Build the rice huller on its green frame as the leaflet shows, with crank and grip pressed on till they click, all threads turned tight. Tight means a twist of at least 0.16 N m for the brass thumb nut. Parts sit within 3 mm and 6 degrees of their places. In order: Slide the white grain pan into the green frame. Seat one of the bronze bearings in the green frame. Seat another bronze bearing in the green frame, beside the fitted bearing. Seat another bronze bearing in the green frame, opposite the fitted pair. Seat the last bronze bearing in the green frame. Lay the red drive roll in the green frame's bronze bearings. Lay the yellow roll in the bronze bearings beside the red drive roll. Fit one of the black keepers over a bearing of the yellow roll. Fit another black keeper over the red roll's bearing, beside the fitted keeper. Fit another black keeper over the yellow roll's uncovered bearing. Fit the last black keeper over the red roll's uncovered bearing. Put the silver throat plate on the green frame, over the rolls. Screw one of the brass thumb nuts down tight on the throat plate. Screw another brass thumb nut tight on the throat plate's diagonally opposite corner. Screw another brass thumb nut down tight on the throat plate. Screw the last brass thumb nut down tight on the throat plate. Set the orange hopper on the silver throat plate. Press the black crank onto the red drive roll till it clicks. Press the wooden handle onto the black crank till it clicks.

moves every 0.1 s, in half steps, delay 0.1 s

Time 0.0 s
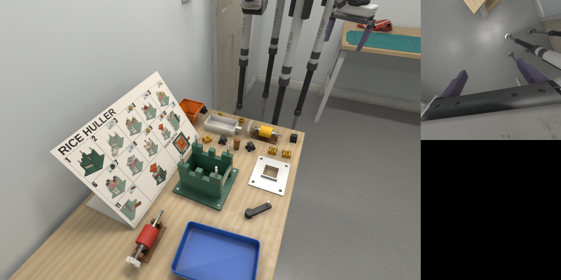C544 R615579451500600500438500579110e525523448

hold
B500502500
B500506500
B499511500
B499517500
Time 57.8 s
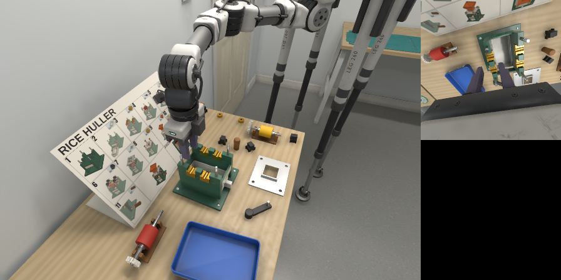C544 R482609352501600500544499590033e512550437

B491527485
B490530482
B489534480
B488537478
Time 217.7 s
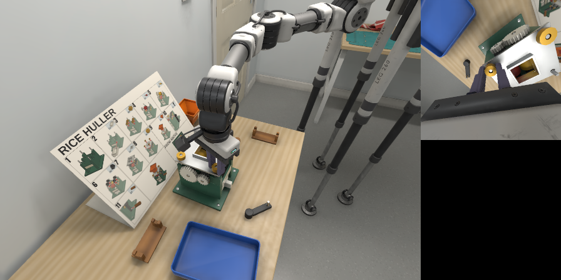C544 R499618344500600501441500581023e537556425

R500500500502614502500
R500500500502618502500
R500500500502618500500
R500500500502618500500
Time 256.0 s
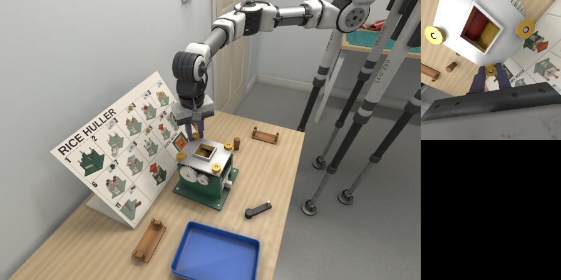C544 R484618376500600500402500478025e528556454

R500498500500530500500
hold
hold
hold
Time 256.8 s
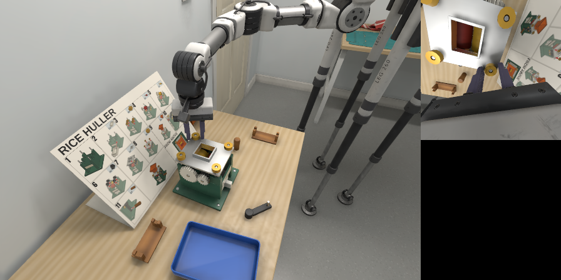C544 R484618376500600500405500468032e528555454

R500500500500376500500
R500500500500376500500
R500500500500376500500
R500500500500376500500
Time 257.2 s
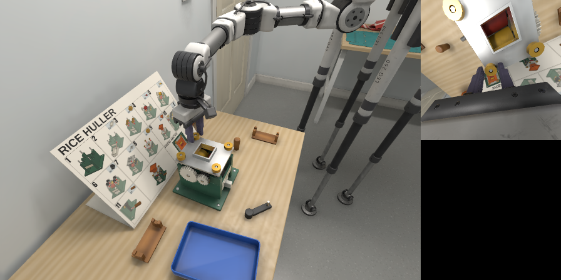C544 R484618376500600500454500411032e528555454

R500500500500376502500
R500500500498376502500
R500500500498376500500
R500500500500376500500
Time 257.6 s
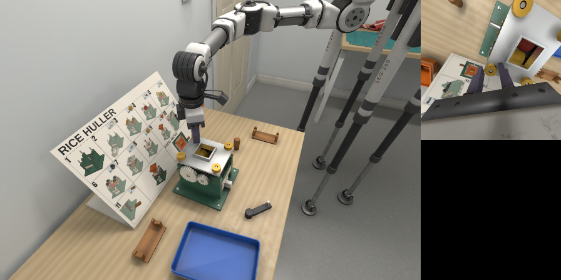C544 R484618376500600500540500408032e528556454

R500500500500376500500
R500500500500376500500
R500500500500376500500
R500500500500376500500
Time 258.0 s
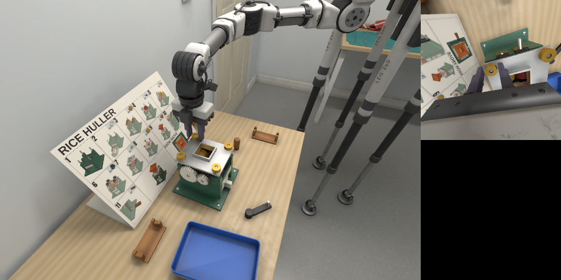C544 R484618376500600500596500473032e528556454

R500500500500384500500
R500500500500426500500
R500500500500470500500
hold
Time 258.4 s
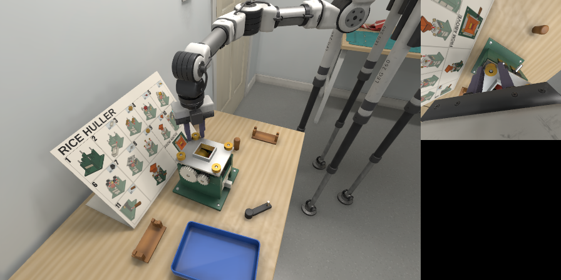C544 R484618376500600500593500537032e528556454

hold
R500500500500500500468
hold
hold
hold
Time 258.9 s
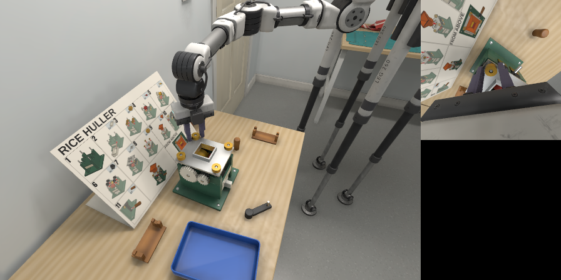C544 R484618376500600500592500538023e528556454

hold
hold
R500500500500508500500
R500500500500542500500
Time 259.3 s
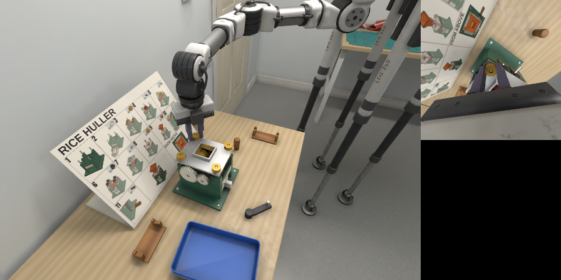C544 R484618376500600500593500537023e528556454

R500500500500578500500
R500500500500598500500e500506502
R500500500500602500500
R500500500500602500500
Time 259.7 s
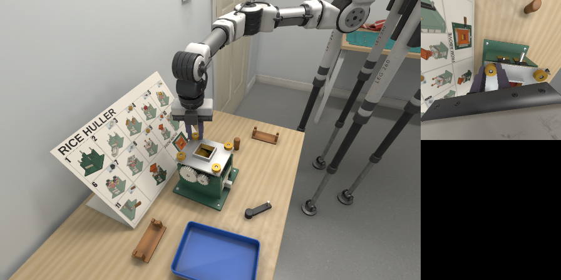C544 R484618376500600500594500467023e528556454

R500500500500602500500
R500500500500602500500
R500500500500602500500
R500500500500602500500
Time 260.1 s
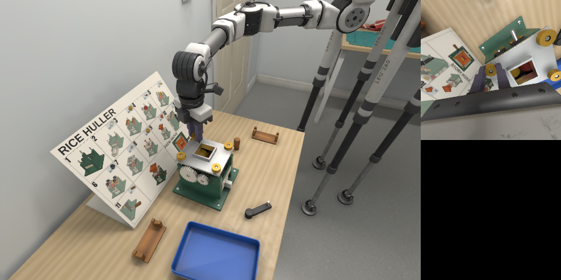C544 R484618376500600500556500417023e528556454

R500500500500602500500
R500500500500602500500
R500500500500604500500
R500500500500604500500
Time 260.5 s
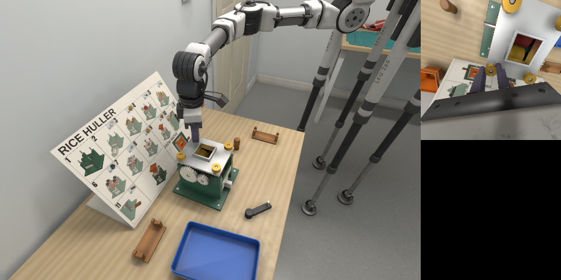C544 R484618376499600500478500403023e528555454

R500500500500596498500
R500500500500562498500
R500500502500528500500
hold
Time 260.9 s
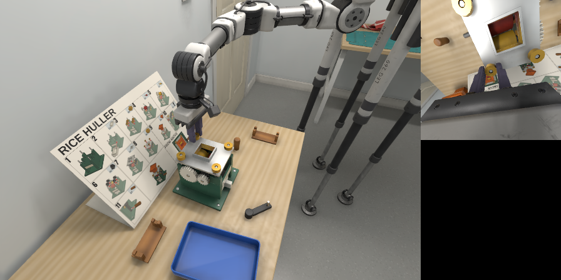C544 R484618376500600500445500416024e528555454

hold
R500500502502504500510
R500500502500504500507
R500500502500502500500
hold
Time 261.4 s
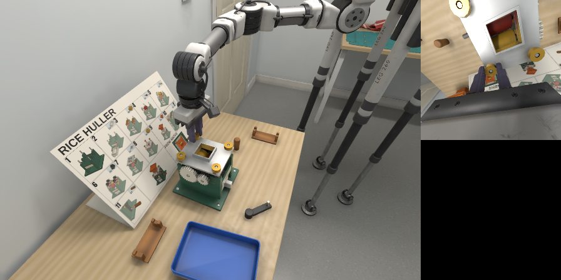C544 R484618376500600500444500417027e528555454

R500498500
R500488498
R500474498
R502452502500502500500
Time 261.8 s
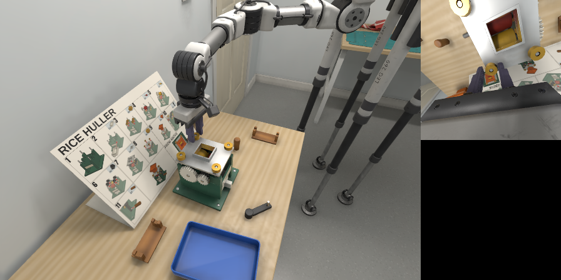C544 R484616376500600500444500417031e528554454

R504436511500506500540
R514438531500516500540
R522454557500530500540e497480571
R526474586500548498540
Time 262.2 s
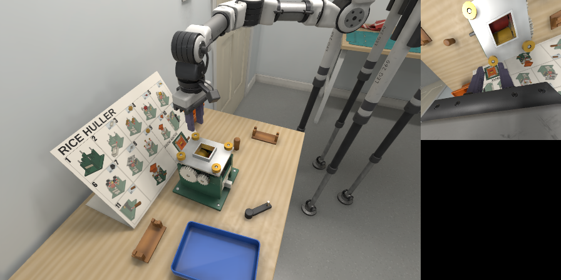C544 R486605380499600500437499422038e528548462

R526490609500564498540
R518498621500572498540
R505500625500574500536
R485500623500576500500
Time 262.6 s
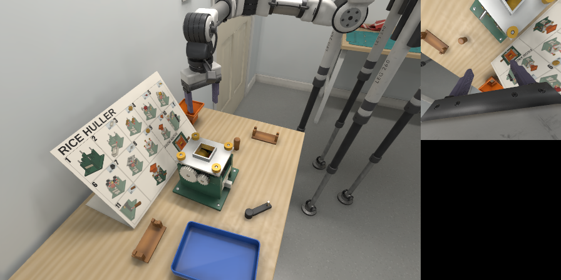C544 R490603406499600500407499463103e530546486

R469502620500576498500
R450504615500574498500
R439508607500572498500
R434526589500562498500e511520530
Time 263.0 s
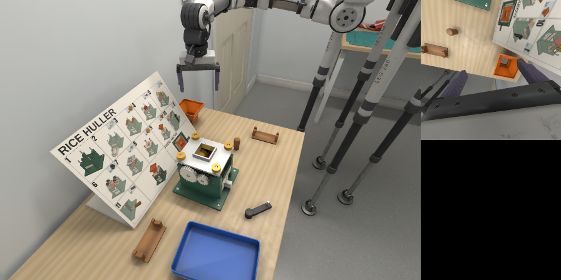C544 R481603429500600500401500516110e535545501

R440548570500548500500
R457574545502532500500
R475586524502518500500
R493590507
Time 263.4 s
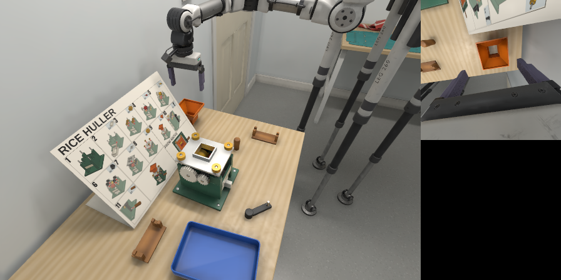C544 R472614440500600500408500540110e536552503

R498584502
R500562500
R500538500
R500516500
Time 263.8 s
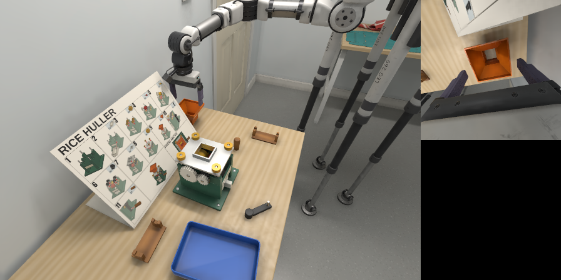C544 R472629440500600500409500541110e535559503

R500506500
hold
hold
hold
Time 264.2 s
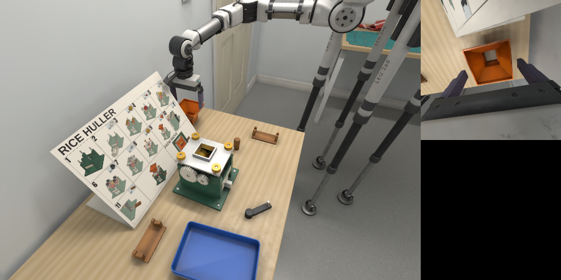C544 R472631440500600500409500541110e535559503

R500506500
R500516500
R502530500
R502538498
R502536498
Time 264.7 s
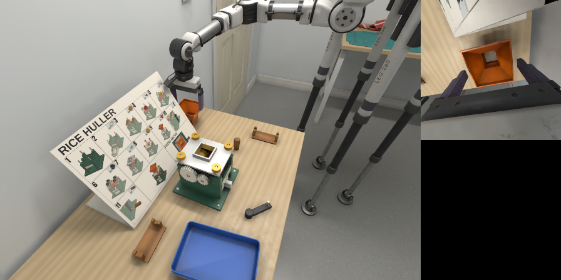C544 R472635441500600500409500541110e535562502

R500524500
R500512500
R500504500
hold
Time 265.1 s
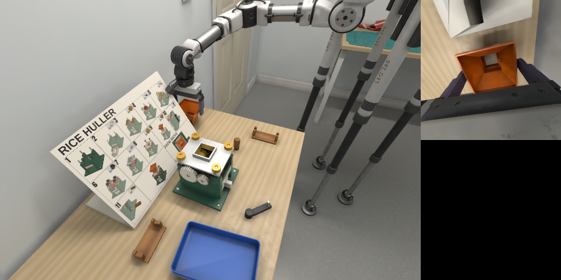C544 R472639440500600500409500541110e535564502

R500500500500500500497
hold
hold
R500502500500500500497
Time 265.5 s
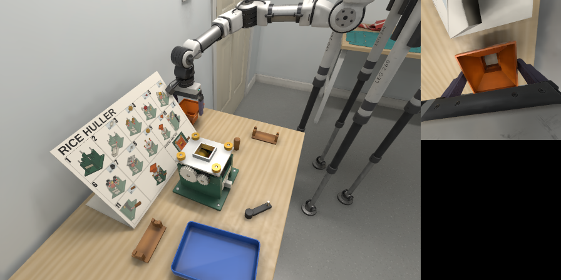C544 R472639440500600500409500541107e535564502

hold
R500500500500500500497
hold
R500500500500500500497
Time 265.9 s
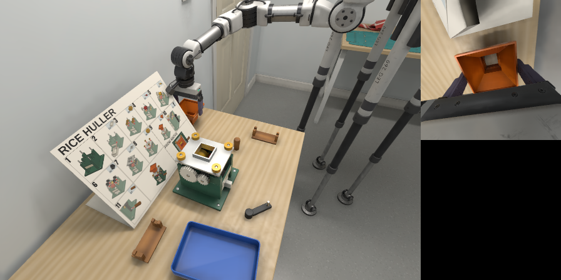C544 R472640440500600500409500541100e535564502

R500500500
R500500500500500500497
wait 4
R500490500
R500476500
R502452498
R509432494500498500500
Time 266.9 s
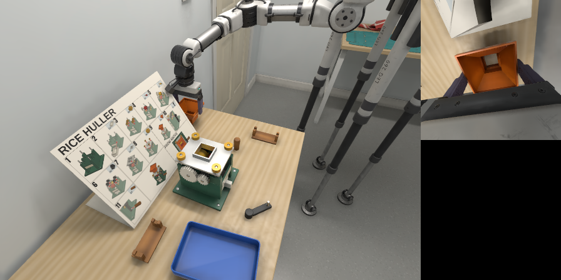C544 R472635440500600500409500541100e535561503

R521418486500494500500
R535412478500490500500
R548410470500486500500
R558408462500484500500
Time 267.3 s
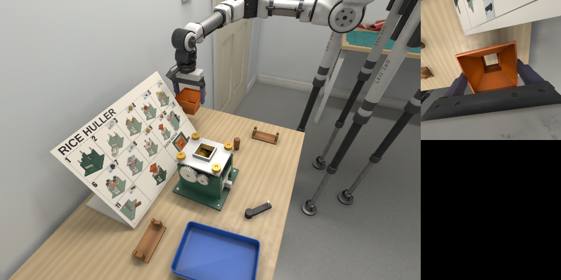C544 R477620437500600500407500537100e536552505

R559412454500482500500
R556418450500476500500e498464487
R543432433500466498500
R532448415500454498500
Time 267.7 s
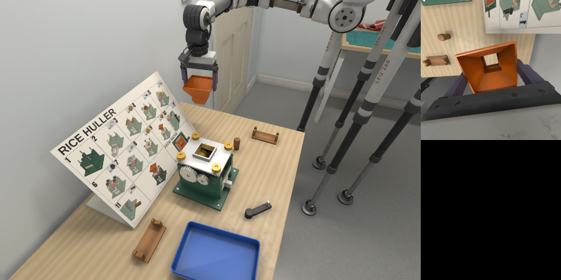C544 R490600425499600500402499518100e536544502

R516468393500442500500
R508482379500434500500
R502488372500430500500
R500490372498428500500
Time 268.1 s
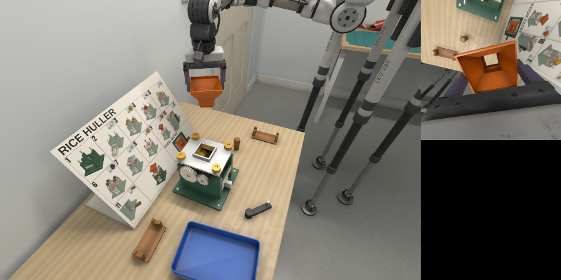C544 R492596405500600500402500480100e530542482

R500490372498426500500
R499492374500428500500
R500498382500432502500
R499506396500438502500
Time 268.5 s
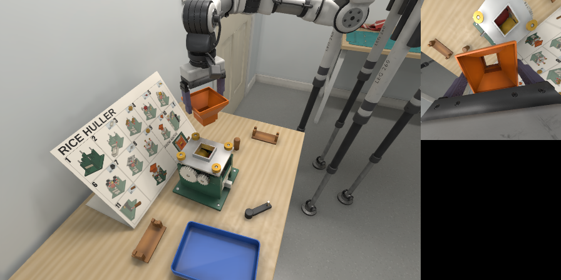C544 R492593378500600500425501434100e529543457

R499516418500448502500
R500524437500460502500
R498522459498472502500
R499514475498482502500
